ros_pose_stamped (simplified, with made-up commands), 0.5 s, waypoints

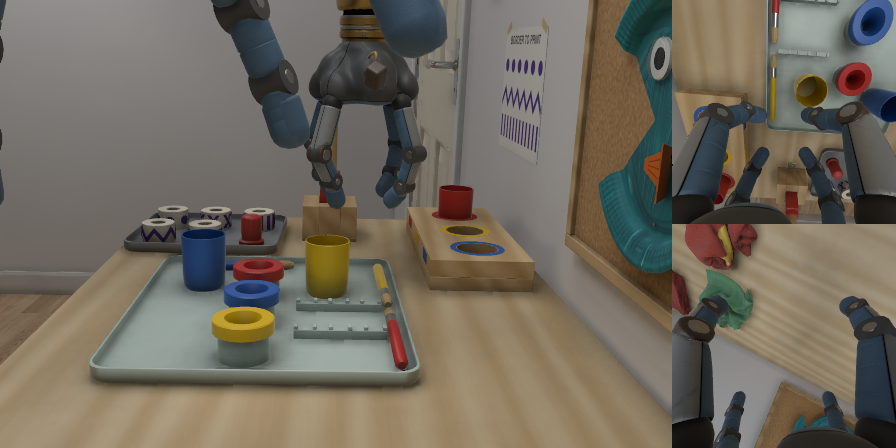R 659 -338 270, 33 -17 -93, 18 98 -11, 195, tips 0 -110 179, 109 0 179, 0 109 179, -109 0 179. L 616 277 123, 1 0 -100, -44 -90 -1, 74, tips 0 46 179, 46 0 179, 0 -47 179, -46 0 179. Base. Camera 800 -608 296, -23 94 -24, 97 24 2
right_pose: {position: {x: 0.6592, y: -0.3375, z: 0.2699}, orientation: {x: 0.080, y: 0.979, z: -0.072, w: 0.174}}
right_gripper: {position: 0.1954}
right_thumb: {thumb_x: 0.0000, thumb_y: -0.1096, thumb_z: 0.1789}
right_index: {index_x: 0.1094, index_y: 0.0000, index_z: 0.1790}
right_middle: {middle_x: 0.0000, middle_y: 0.1094, middle_z: 0.1790}
right_ring: {ring_x: -0.1094, ring_y: 0.0000, ring_z: 0.1790}
left_pose: {position: {x: 0.6162, y: 0.2768, z: 0.1230}, orientation: {x: -0.974, y: 0.226, z: -0.004, w: 0.003}}
left_gripper: {position: 0.0736}
left_thumb: {thumb_x: 0.0000, thumb_y: 0.0465, thumb_z: 0.1792}
left_index: {index_x: 0.0465, index_y: -0.0001, index_z: 0.1791}
left_middle: {middle_x: 0.0001, middle_y: -0.0468, middle_z: 0.1792}
left_ring: {ring_x: -0.0465, ring_y: 0.0003, ring_z: 0.1791}
base: {forward: 0.0000, left: 0.0000, turn_left: 0.000}

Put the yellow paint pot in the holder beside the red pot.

right_pose: {position: {x: 0.6593, y: -0.3374, z: 0.2699}, orientation: {x: 0.080, y: 0.979, z: -0.072, w: 0.175}}
left_pose: {position: {x: 0.5903, y: 0.2094, z: 0.1115}, orientation: {x: -0.976, y: 0.218, z: -0.001, w: -0.001}}
left_gripper: {position: 0.0737}
left_thumb: {thumb_x: 0.0000, thumb_y: 0.0462, thumb_z: 0.1792}
left_index: {index_x: 0.0466, index_y: -0.0001, index_z: 0.1790}
left_middle: {middle_x: 0.0001, middle_y: -0.0469, middle_z: 0.1791}
left_ring: {ring_x: -0.0462, ring_y: 0.0003, ring_z: 0.1790}
base: {forward: -0.0001, left: -0.0002, turn_left: 0.000}
